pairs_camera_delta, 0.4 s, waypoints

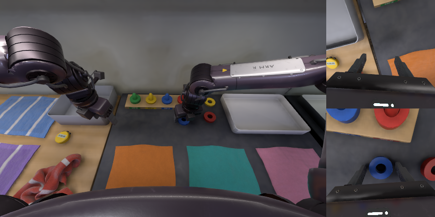R 104 51 599, -4 47 88, 98 -16 13, 75. L -225 39 464, 3 54 84, 94 27 -21, 73. Base. Head 0 52. Camera 522, 0 -61 -79

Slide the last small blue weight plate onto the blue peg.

R: position x=+0 y=+1 z=+2 grip=-24 | L: position x=+0 y=+0 z=+0 rotation rx=-0.1 ry=+0.0 rz=-0.1 | base forward=+0 left=+0 turn_left=+0.0 | head pan=-0.1 tilt=+0.0
